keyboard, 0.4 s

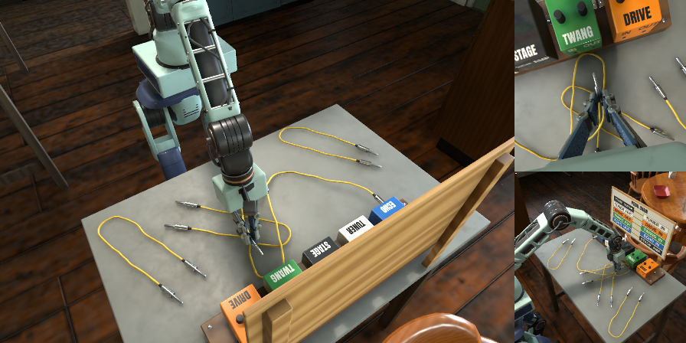R -34 703 430, 9 99 -14, -85 0 -53, 12. Base. Camera 769, -2 75 66, 100 2 0

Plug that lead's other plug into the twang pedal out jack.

> a5 f6 s8 x12
